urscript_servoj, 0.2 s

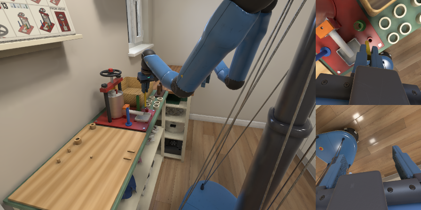R joints 46 1 114 0 -115 -46, 323 -467 142, 0 0 -100, 0 -100 0, 94. L joints -29 28 80 -1 -93 3, 583 -63 171, 23 -11 -97, -45 -89 0, 11. Torso joints 803. Base. Camera 27 688 557, 46 -75 -47, -85 -53 1
servoj([0.8023, 0.0225, 1.9812, 0.0004, -2.0029, -0.8016]) # right
rq_move(0) # right
servoj([-0.5118, 0.4916, 1.3888, -0.0150, -1.6203, 0.0463]) # left
rq_move(226) # left
set_torso([0.803])
set_base([0.000, 0.000, 0.0000])

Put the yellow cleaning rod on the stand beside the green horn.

servoj([-0.5318, 0.4963, 1.3577, -0.0178, -1.5909, 0.0657]) # left
rq_move(255) # left
set_base([0.000, 0.000, -0.0001])
